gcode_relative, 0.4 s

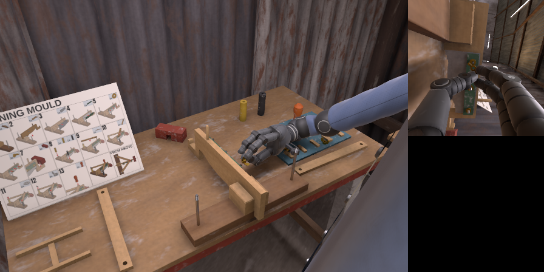R 669 -323 915, -3 100 5, -4 -5 100, 0, tips 0 -8 176, 15 8 178, -15 6 177. Base. Camera 58 247 1593, 67 -45 -59, -58 -82 -3

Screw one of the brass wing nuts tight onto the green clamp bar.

G4 P0
